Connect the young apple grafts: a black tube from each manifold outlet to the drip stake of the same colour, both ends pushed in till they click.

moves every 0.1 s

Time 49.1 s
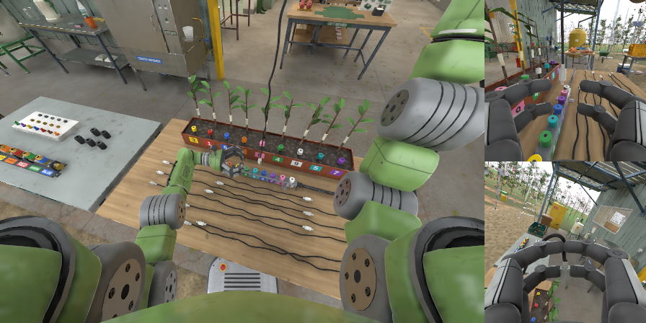C555 R531476360407500537533457584000t518493631i518506631m482511628r482488628e574542300 L504643349600500491491500400034t518525630i518475631m482475631r482525631e448611284 E500555

hold
hold
hold
hold
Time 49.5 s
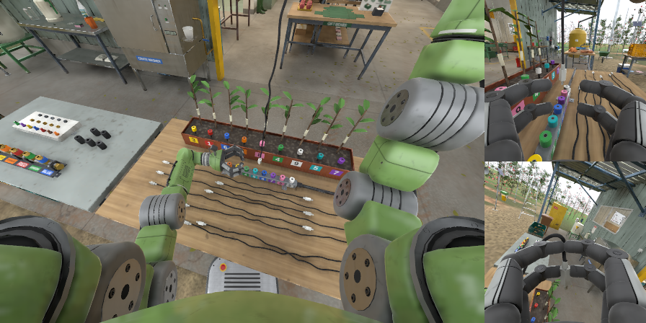C555 R531476360407500537533457584000t518493631i518506631m482511628r482488628e574542300 L504643349600500491491500400034t518525630i518475631m482475631r482525631e448611284 E500555

hold
hold
hold
hold
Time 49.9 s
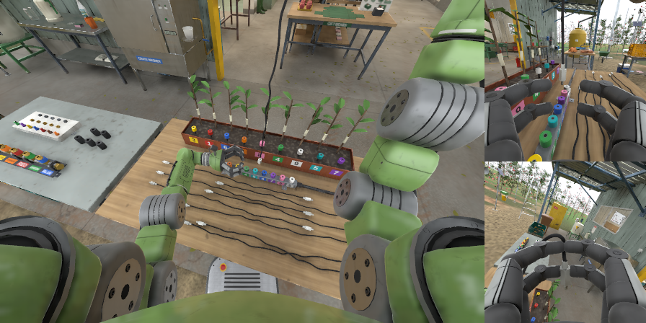C555 R531476360407500537533457584000t518493631i518506631m482511628r482488628e574542300 L504643349600500491491500400034t518525630i518475631m482475631r482525631e448611284 E500555

hold
hold
hold
hold
hold
